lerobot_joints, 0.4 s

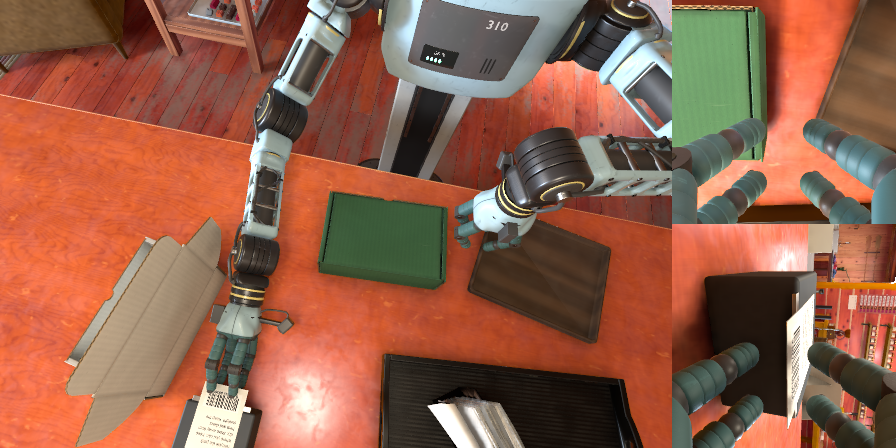R joints 45 23 -32 60 10 -21 29, 787 -268 74, 96 5 -26, 26 1 96, 28, tips 19 -22 131, 19 22 131, -19 22 131, -19 -22 131. L joints 97 32 -82 100 98 -101 -15, 452 90 173, 0 0 -100, -10 99 0, 21, tips 19 19 131, 19 -19 131, -19 -19 131, -19 18 131. Torso joints 712. Base. Camera 731 -104 744, -38 -8 -92, -25 97 2
{"right_j1.pos": 45.3, "right_j2.pos": 23.3, "right_j3.pos": -32.1, "right_j4.pos": 59.8, "right_j5.pos": 10.3, "right_j6.pos": -21.3, "right_j7.pos": 28.6, "right_grip.pos": 25, "right_thumb_x.pos": 18.6, "right_thumb_y.pos": -22.3, "right_thumb_z.pos": 131.1, "right_index_x.pos": 18.6, "right_index_y.pos": 21.8, "right_index_z.pos": 131.1, "right_middle_x.pos": -18.6, "right_middle_y.pos": 21.9, "right_middle_z.pos": 130.8, "right_ring_x.pos": -18.6, "right_ring_y.pos": -21.5, "right_ring_z.pos": 131.1, "left_j1.pos": 96.9, "left_j2.pos": 32.1, "left_j3.pos": -81.7, "left_j4.pos": 99.9, "left_j5.pos": 97.8, "left_j6.pos": -100.6, "left_j7.pos": -15.1, "left_grip.pos": 19, "left_thumb_x.pos": 18.5, "left_thumb_y.pos": 18.8, "left_thumb_z.pos": 131.3, "left_index_x.pos": 18.6, "left_index_y.pos": -18.8, "left_index_z.pos": 131.3, "left_middle_x.pos": -18.6, "left_middle_y.pos": -18.8, "left_middle_z.pos": 131.1, "left_ring_x.pos": -18.6, "left_ring_y.pos": 18.3, "left_ring_z.pos": 130.7, "t1.pos": 712.2, "forward.pos": 0.0, "left.pos": 0.0, "turn_left.pos": 0.0}

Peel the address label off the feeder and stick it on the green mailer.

{"right_j1.pos": 48.2, "right_j2.pos": 21.6, "right_j3.pos": -33.2, "right_j4.pos": 54.6, "right_j5.pos": 11.2, "right_j6.pos": -19.3, "right_j7.pos": 27.7, "right_grip.pos": 25, "right_thumb_x.pos": 18.6, "right_thumb_y.pos": -22.5, "right_thumb_z.pos": 131.2, "right_index_x.pos": 18.6, "right_index_y.pos": 21.7, "right_index_z.pos": 131.2, "right_middle_x.pos": -18.6, "right_middle_y.pos": 22.2, "right_middle_z.pos": 130.8, "right_ring_x.pos": -18.6, "right_ring_y.pos": -22.4, "right_ring_z.pos": 131.1, "left_j1.pos": 96.9, "left_j2.pos": 32.1, "left_j3.pos": -81.7, "left_j4.pos": 99.9, "left_j5.pos": 97.8, "left_j6.pos": -100.6, "left_j7.pos": -15.1, "left_grip.pos": 19, "left_thumb_x.pos": 18.5, "left_thumb_y.pos": 19.1, "left_thumb_z.pos": 132.0, "left_index_x.pos": 18.6, "left_index_y.pos": -18.6, "left_index_z.pos": 130.9, "left_middle_x.pos": -18.6, "left_middle_y.pos": -18.5, "left_middle_z.pos": 130.8, "left_ring_x.pos": -18.6, "left_ring_y.pos": 18.7, "left_ring_z.pos": 130.8, "t1.pos": 712.2, "forward.pos": 0.0, "left.pos": -0.1, "turn_left.pos": 0.0}
